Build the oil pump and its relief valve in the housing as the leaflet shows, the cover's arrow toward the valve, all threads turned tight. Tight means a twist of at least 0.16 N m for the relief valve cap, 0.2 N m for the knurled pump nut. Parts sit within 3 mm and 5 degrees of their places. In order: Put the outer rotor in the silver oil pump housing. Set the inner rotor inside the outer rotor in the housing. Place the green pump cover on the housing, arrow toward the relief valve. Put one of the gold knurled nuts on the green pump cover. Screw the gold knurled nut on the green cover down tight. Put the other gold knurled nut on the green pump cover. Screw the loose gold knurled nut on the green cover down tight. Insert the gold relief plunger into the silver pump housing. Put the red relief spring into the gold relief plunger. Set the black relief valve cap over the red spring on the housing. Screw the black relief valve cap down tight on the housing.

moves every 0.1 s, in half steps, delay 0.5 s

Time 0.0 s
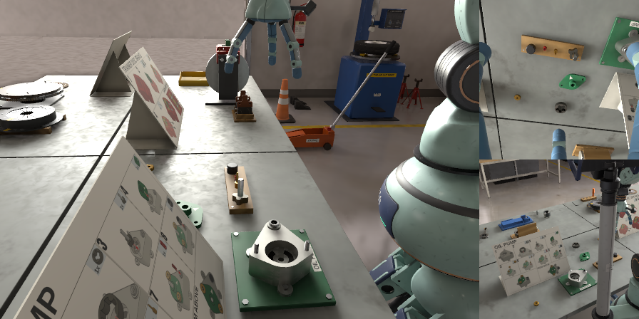C527 R511532430500600499474499404142t500418647i571541647m429541647e587435406

hold
B501498505
B504491519
B508483536
B512477551
B514473559
B515472561
B514474558
B511480547
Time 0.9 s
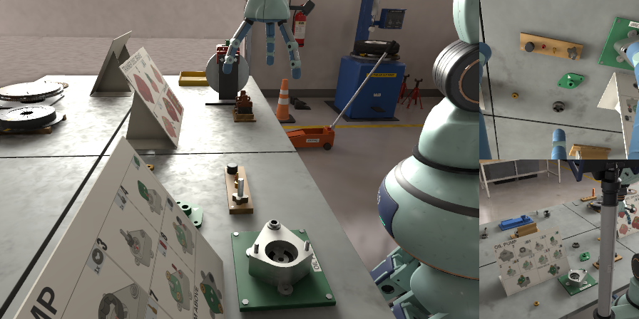C527 R510532428500600500478500403142t500418647i571541647m429541647e587436407

B507486533
B503494513
hold
hold
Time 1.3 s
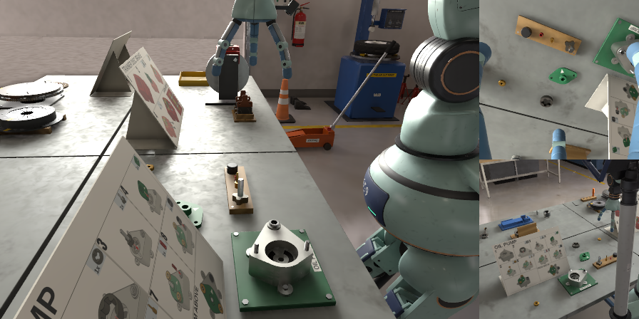C527 R502532426500600499497499400142t500418647i571541647m429541647e582435420

hold
hold
hold
hold
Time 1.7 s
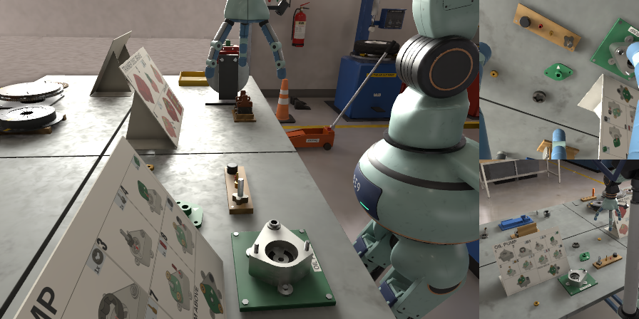C527 R500532424500600499503499400142t500418647i571541647m429541647e580435423

hold
R481500495500494500500t500511500i491495500m509495500
R456504489500488500500t500512500i490494500m510494500
R429524482500486500500t500510499i491495499m509495499
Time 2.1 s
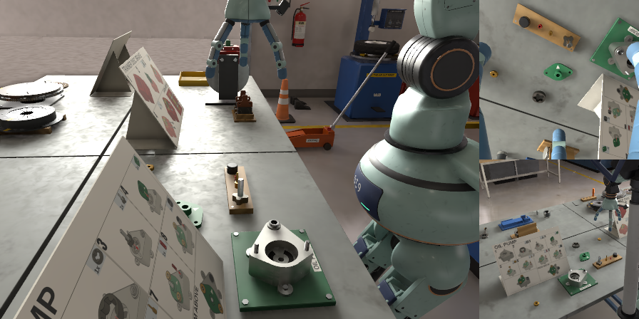C527 R500532423500600499503499400142t500418647i571541647m429541647e580435423

R413546477500486500500t500507499i491495499m509495499
R406558475500486500500t500506500i490494500m510494500
R404566476500486503500t500506500i489494500m511494500
R404572476500486503500t500506500i489494500m511494500
R406574475500486503500t500507500i491495500m509495500
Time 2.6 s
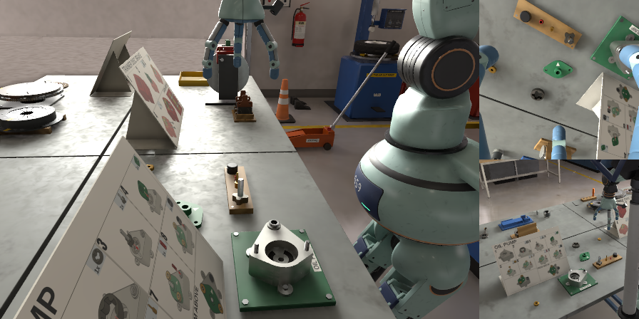C527 R494533422501600499509499400126t500429647i562535647m438535647e571438422

R407578477500486503500t500508500i496497500m504497500
R411578479500488503500t500508500i497498500m503498500
R414584479500488503500t500509500
R419586478500488503500t500506500i487493498m513493498
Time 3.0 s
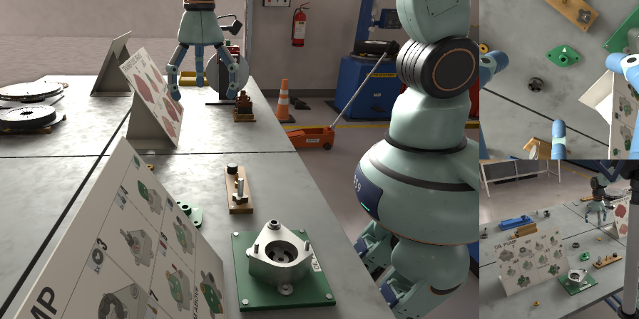C527 R473546417501600500520500402102t500437646i550529647m450529647e548448421

R423592480500488503500t500502500i499500500m501500500
R428598483500488503500t500501500
R439602485500488503500
R453598489500490503500
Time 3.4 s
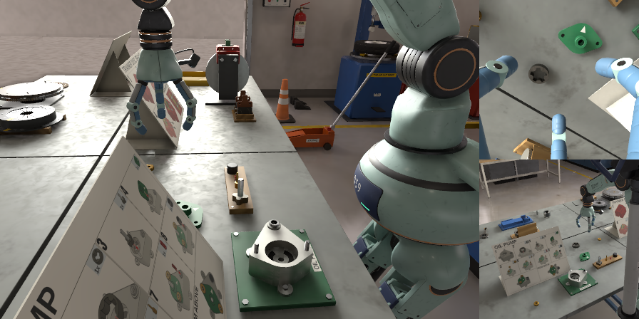C527 R453563412501600500529499404086t500447646i543525647m457525647e528465418

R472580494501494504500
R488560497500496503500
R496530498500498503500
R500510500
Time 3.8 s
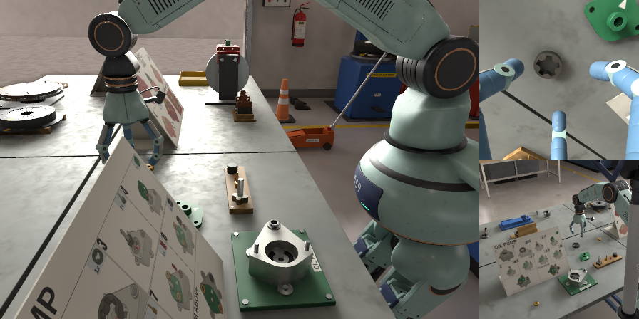C527 R437584408501600500538499408079t500451646i540524646m460524646e513488415

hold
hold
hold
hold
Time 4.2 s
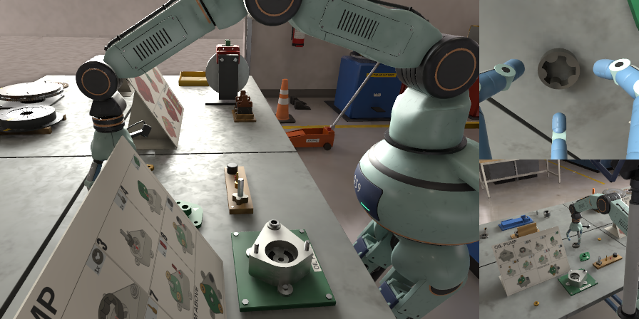C527 R432598406501600500542500409081t500451646i542524647m458524647e509498415

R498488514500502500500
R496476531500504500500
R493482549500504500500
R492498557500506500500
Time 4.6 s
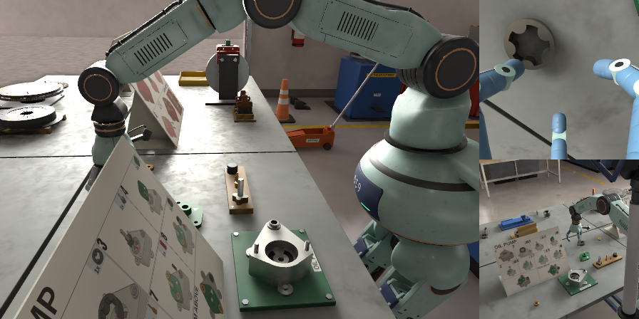C527 R432600406500600500542500409081t500452646i542524647m458524647e509499415

R494514541
R497522518500502500500
R499516506
hold
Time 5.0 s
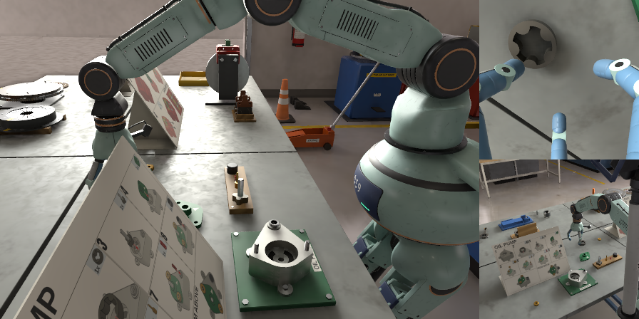C527 R431597409500600500541500409081t500452646i542524647m458524647e510497416

hold
hold
R498512504
R498522507500500497500
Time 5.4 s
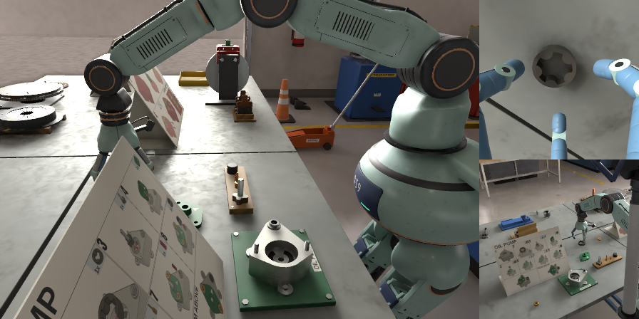C527 R430599418500600500538500408081t500452646i542524647m458524647e509500421

R499526508
R498524507500502500500t500506500i495497500m505497500
R500526503t500512500i490494500m510494500
R500522500t500512500i490494500m510494500
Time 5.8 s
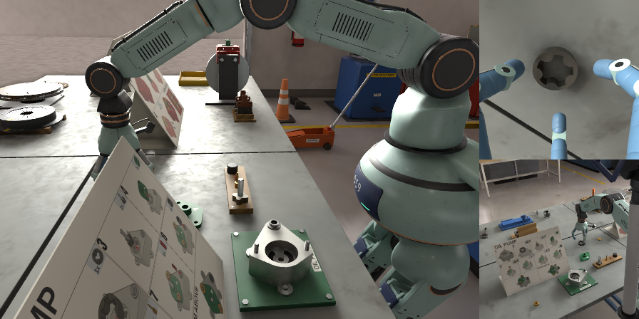C527 R430600418500600500538500408081t500452646i542524647m458524647e509499421

R500512500t500511500i490494500m510494500
Rt500504499i494496499m506496499
Rt500509497i489493496m512493496
R500502500t500515495i482489493m519489493
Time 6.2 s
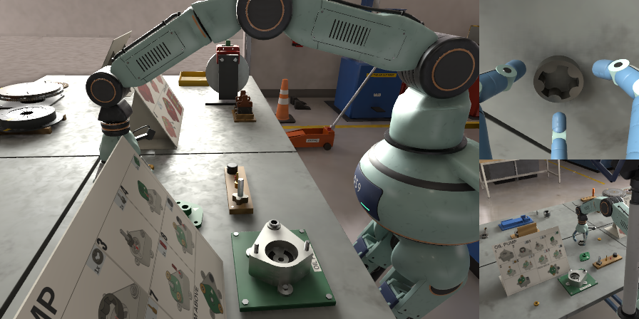C527 R430606420501600500538500407070t500458647i537522647m463522647e507505422

Rt500516495i481489492m520489492
Rm519489493
hold
hold
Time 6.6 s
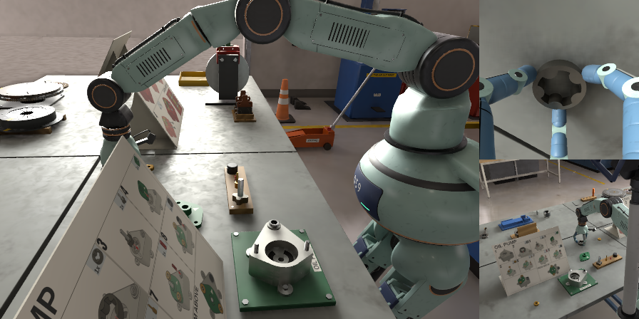C527 R430608420501600500538500407055t500465646i531518647m469518647e507506422

R512484496
R527468489
R551454475500502500500
R577450462500504500500
R594446451500506500500
